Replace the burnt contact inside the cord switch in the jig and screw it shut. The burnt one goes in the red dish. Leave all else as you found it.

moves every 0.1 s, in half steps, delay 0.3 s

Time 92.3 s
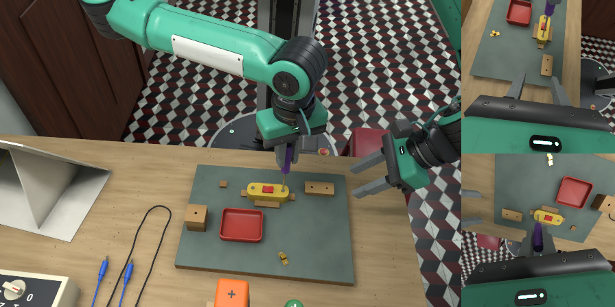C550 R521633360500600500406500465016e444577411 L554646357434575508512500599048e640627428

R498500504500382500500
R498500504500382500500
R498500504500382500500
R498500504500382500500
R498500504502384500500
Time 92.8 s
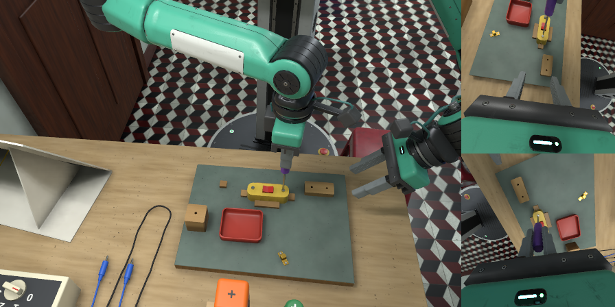C550 R521633360500600500484500401016e443572410 L554646357434575508512500599048e640627428

R498500504502384500500
R498500504500382500500e504498498
R498500504500382500500
R498500504500382500500
R498500504500382500500
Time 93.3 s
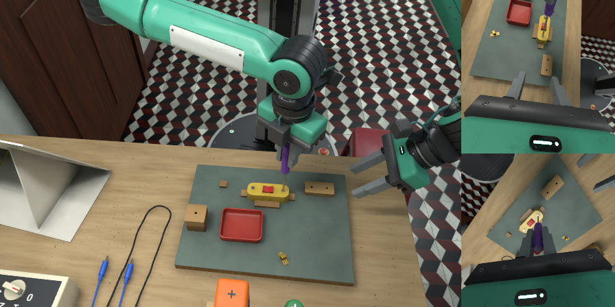C550 R521633360500600500582500442016e443569410 L554646357434575508512500599048e640627428

R496500502500382500500
R496498502502396500500
R498492502500468500500
R500488504500548502500
R500488504500594502500
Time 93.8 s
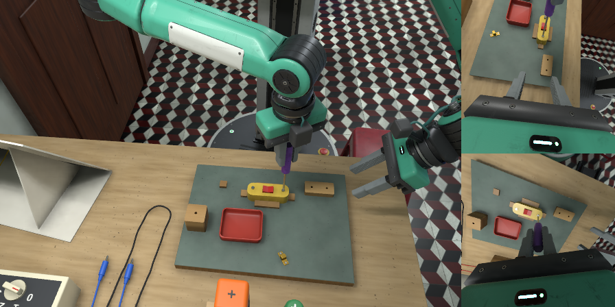C550 R521633360500600499592500538016e442567410 L554646357434575508512500599048e640627428

R500494502500612500500
R500498502500616500500
R500498502500618500500e500518504
R500498504498618500500
R498498504498618500500
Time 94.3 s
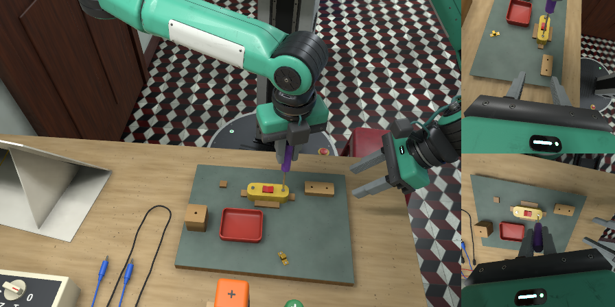C550 R521631360500600500599500511016e443566409 L554646357434575508512500599048e640627428

R500496502500618500500
R500498502500618500500
R500500504500618500500
R500500504500618500500
R500498502500618500500
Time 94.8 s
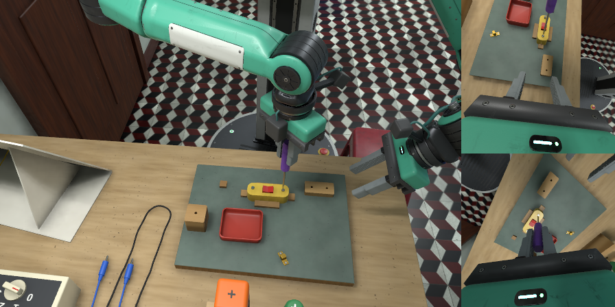C550 R521631360500600500553500415016e443569410 L554646357434575508512500599048e640627428

R500498502500618500500
R500500502500618502500e506522504
R500500504500610502500
R500498504498568500500
hold
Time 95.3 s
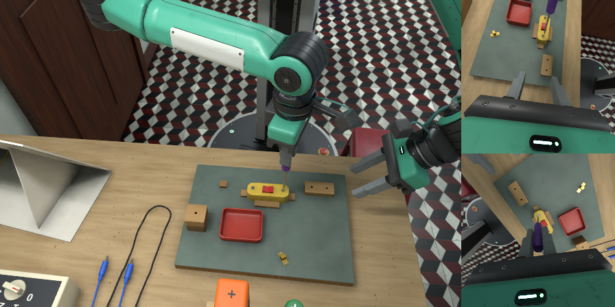C550 R521632360500600500447501415016e443572410 L554646357434575508512500599048e640627428

R498498502500504500500
hold
hold
R500500502500494500500
R498502502500490500500
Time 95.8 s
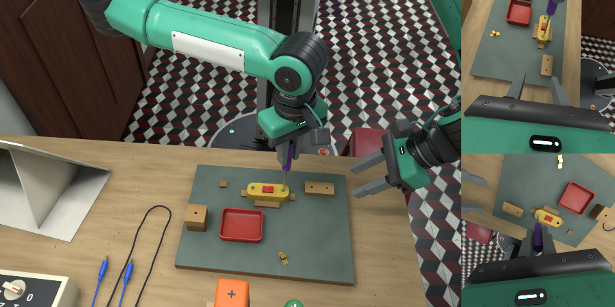C550 R521632360500600500411500454016e443575411 L554646357434575508512500599048e640627428

R496502500500492500500
R496500500
R496500500
R496500500498496500500
R498500502498480500500
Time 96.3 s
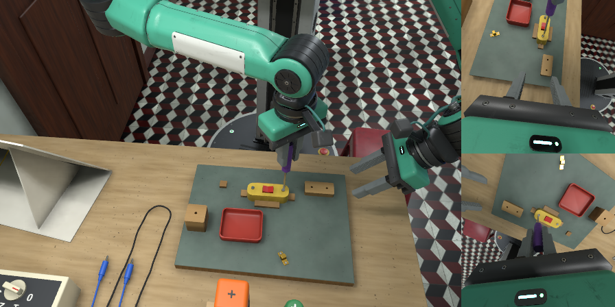C550 R521632360500600500413500450016e444575411 L554646357434575508512500599048e640627428

R502500506500460500500
R502500506500430500500
R500500502500404500500
R500500502500394498500
R498500502500394498500
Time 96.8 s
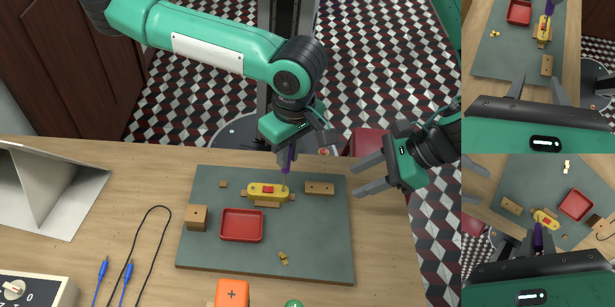C550 R521633360500600500423500437016e443575411 L554646357434575508512500599048e640627428

R498500504500392500500
R498500504500392500500
R498500504500392500500
R498500504500392500500
R498502504500392500500
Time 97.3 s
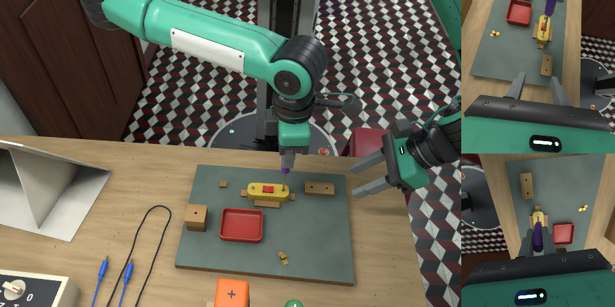C550 R521633360500600500498500400016e443571410 L554646357434575508512500599048e640627428

R498502502500392500500
R498500502500392500500
R498500502500392500500
R498500502500392500500
R498498502500404500500
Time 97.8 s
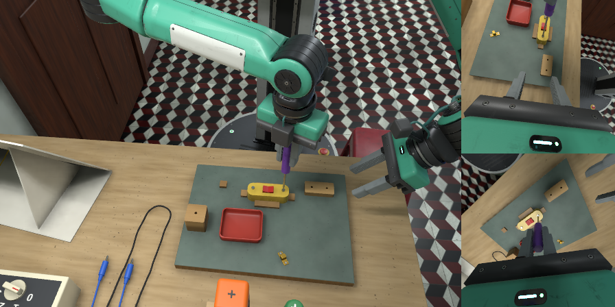C550 R521633360500600500585500447016e443568410 L554646357434575508512500599048e640627428

R498494504500474500500
R498488504500550500500
R498488502500594500500e500512502
R500494502500612500500
R500498502500616500500
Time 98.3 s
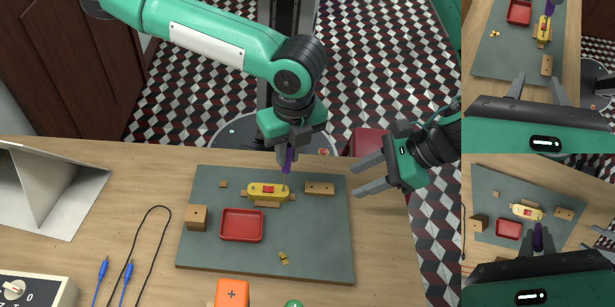C550 R521633360500600500595500530016e443566409 L554646357434575508512500599048e640627428

R500498502498618500500
R500498502498618500500
R500498502500618500500
R500498502500618500500
R500498504500618500500
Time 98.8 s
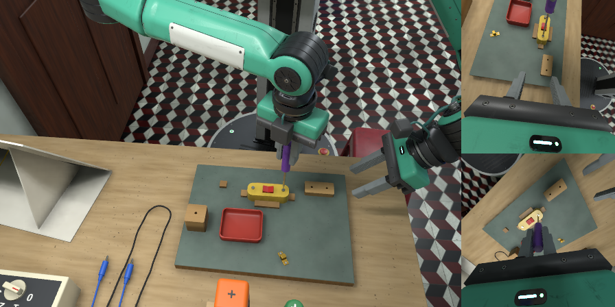C550 R521631360500600500576500435016e443568410 L554646357434575508512500599048e640627428

R500498504500618500500
R500498502500618500500
R500498502500618500500
R500500502500618502500e506522504
R498500502500618502500
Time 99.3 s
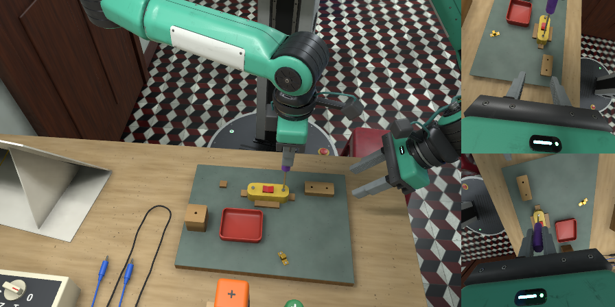C550 R521632360500600500475500403016e443571410 L554646357434575508512500599048e640627428

R500500502500610500500
R500500504500568500500
hold
hold
R498496502498500500500
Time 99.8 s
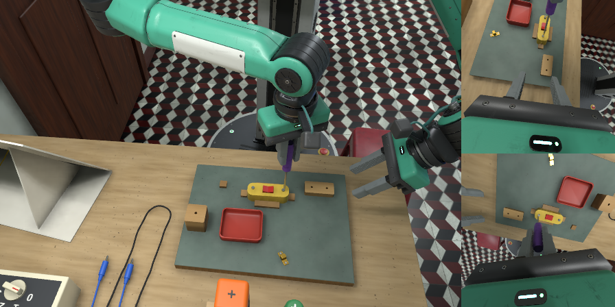C550 R521632360500600500405500469016e444576411 L554646357434575508512500599048e640627428

hold
hold
R498500502500494500500
R498502502500488500500
R496502502500490500500
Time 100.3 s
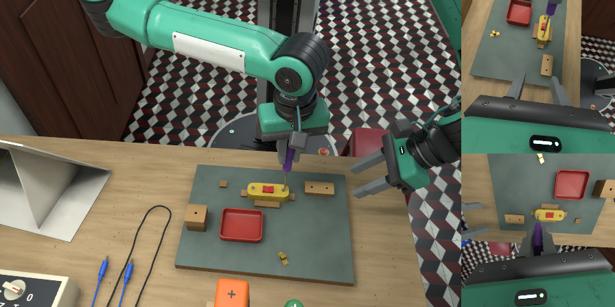C550 R521632360500600500401500488016e444576411 L554646357434575508512500599048e640627428

R496500500
R494500500
R494500500500496500500
R498502502500480500500
R502500506500460500500
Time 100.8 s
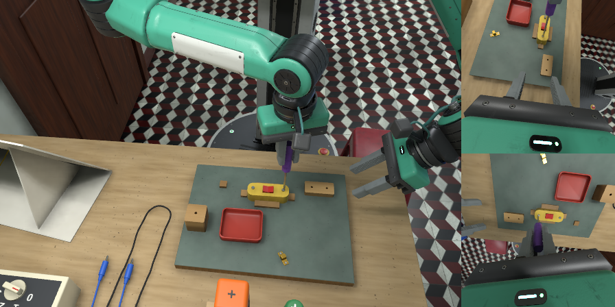C550 R521632360500600500402500482016e443576411 L554646357434575508512500599048e640627428

R502500506500426500500
R500500504500396500500
R500502504500386500500
R500502504500384500500
R500502504500382498500
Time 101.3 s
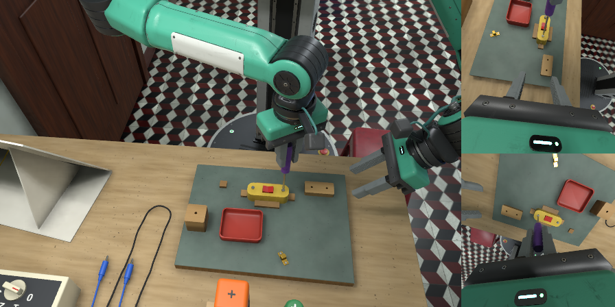C550 R521633360500600500408500460016e443575411 L554646357434575508512500599048e640627428

R498502504502382498500
R498502504500382500500
R500502504500382500500
R498502504502382500500
R498502504502382500500
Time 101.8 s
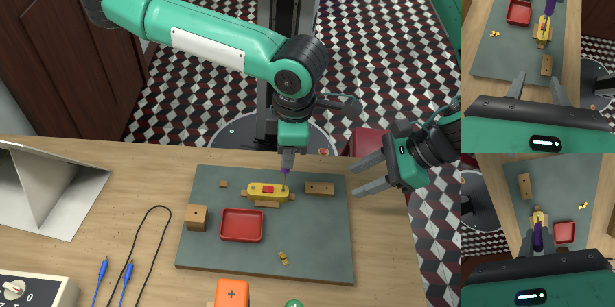C550 R521633360500600500504500400016e443570410 L554646357434575508512500599048e640627428

R498502504500382498500
R498502504500382498500
R498502504500384500500
R498502504500384500500
R498500502502382500500
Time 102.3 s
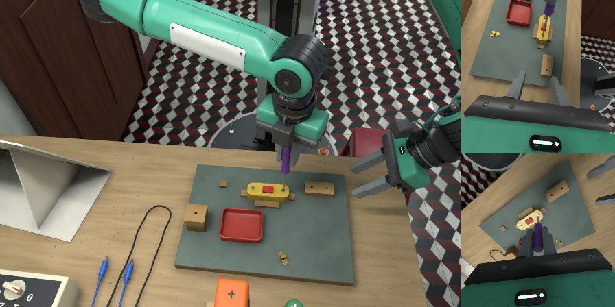C550 R521633360500600499592500460016e443567410 L554646357434575508512500599048e640627428

R498498502502396500500
R498494504500468500500
R500488504500548500500
R500488502500594500500e504510500
R500494502500612500500
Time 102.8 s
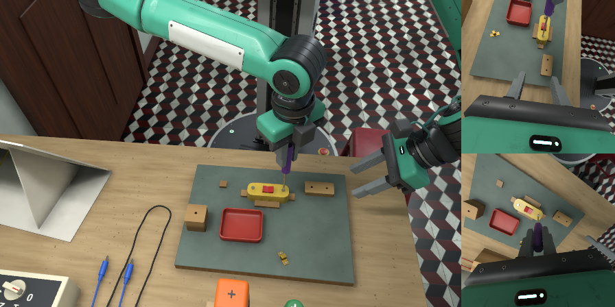C550 R521633360500600500579500562016e443565409 L554646357434575508512500599048e640627428

R498498504500616500500
R500498504500616500500
R500498502500618500500
R500498502500618500500
R500498502500618500500
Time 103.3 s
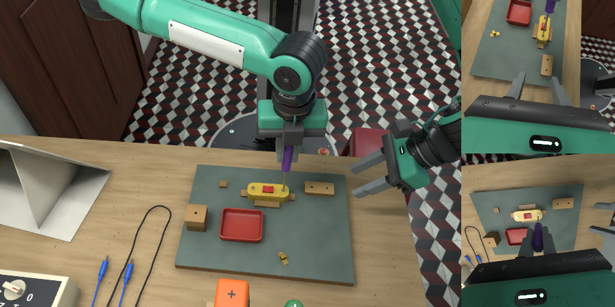C550 R521631360500600500599500487016e443566410 L554646357434575508512500599048e640627428

R500498504500618502500
R500498504500618502500
R500500502498618500500
R500500502498618500500e504520502
R500500504500618500500
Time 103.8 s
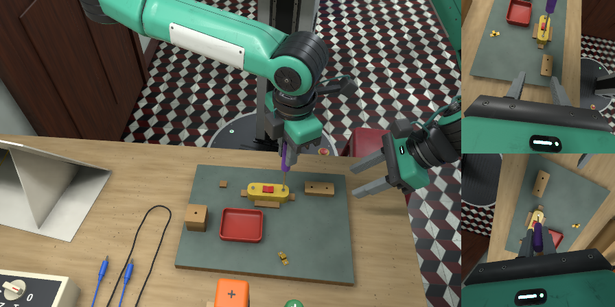C550 R521631360500600500542500409016e443568410 L554646357434575508512500599048e640627428

R500500504500618500500
R500498502500610502500
R500498502500568500500
R500498502498524500500
R498498504
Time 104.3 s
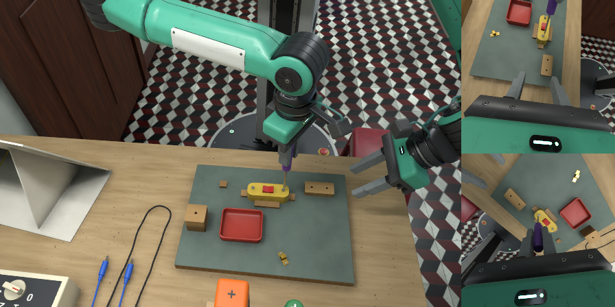C550 R521632360500600500428500431016e443572410 L554646357434575508512500599048e640627428

R498498504500500500500
hold
R498500502500492500500
R498502502500488500500
R496500500500492500500
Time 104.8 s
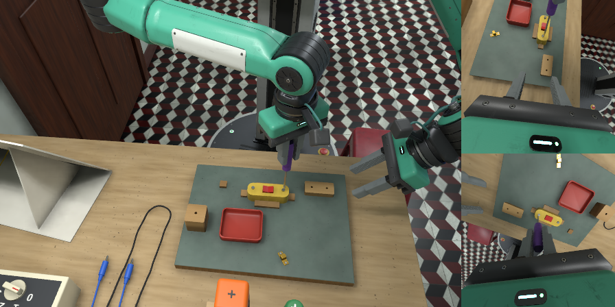C550 R521632360500600500410500456016e443573410 L554646357434575508512500599048e640627428

R496500500
R496500498
R496500498500496500500
R498502502500480500500
R502500508500460500500
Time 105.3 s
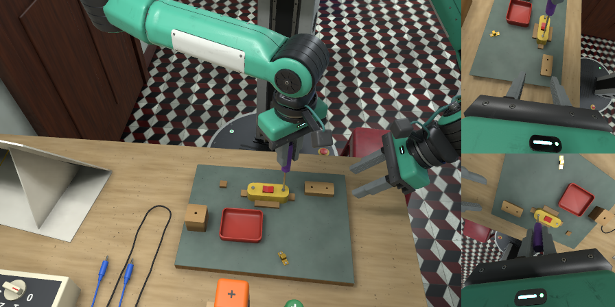C550 R521632360500600500413500451016e443573410 L554646357434575508512500599048e640627428

R502500506498430500500
R500502504500404498500
R500502504502394498500
R500502504500392498500
R500502504500392500500
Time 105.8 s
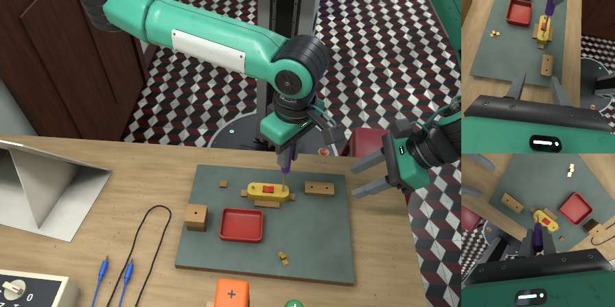C550 R521633360499600500426500432016e444572410 L554646357434575508512500599048e640627428

R498502504502392500500
R498502504502392498500
R498502504502392498500
R498502504500392500500
R498502504500392500500
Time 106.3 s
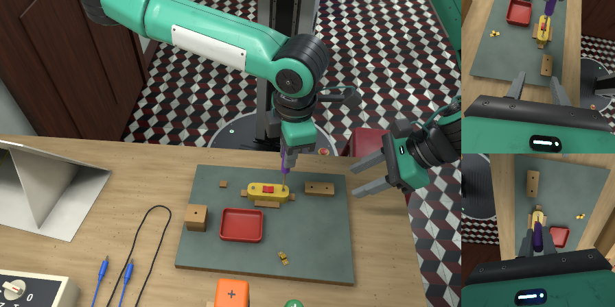C550 R521633360499600499528500404016e443569410 L554646357434575508512500599048e640627428

R498502504502392500500
R498502504502392500500
R498500504502392500500
R498498504500406500500
R498494504500474500500
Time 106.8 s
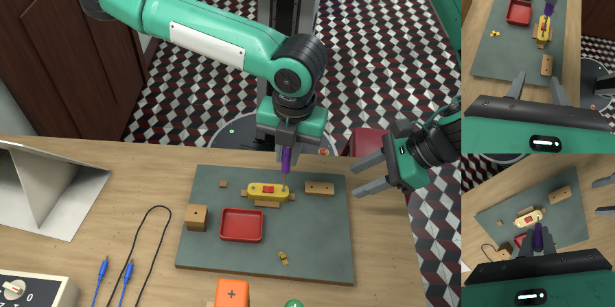C550 R521633360500600499597500474016e443566409 L554646357434575508512500599048e640627428

R498488504500550500500
R498488502500594500500
R500494502500612500500e506514500
R500498502500616500500
R500498502500618500500
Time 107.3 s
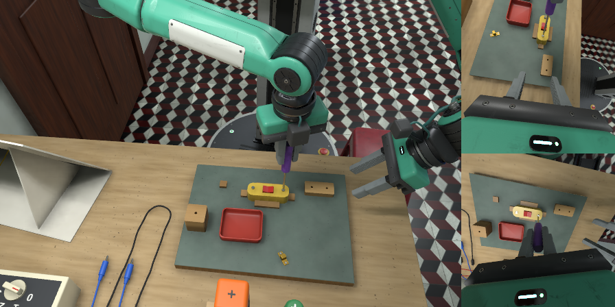C550 R521632360500600500597500523016e443565409 L554646357434575508512500599048e640627428

R500498502500618500500
R500498502500618500500
R500498502498618500500
R500498504498618500500
R500498504500618500500
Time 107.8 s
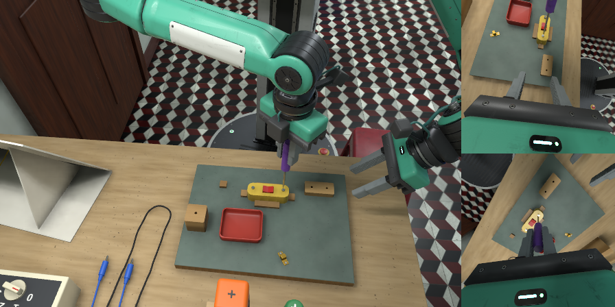C550 R521631360500600500568501426016e443568410 L554646357434575508512500599048e640627428

R500500502500618500500
R500500502500618500500
R500500502500618500500e506520502
R498498502500618502500
R498500504500610502500
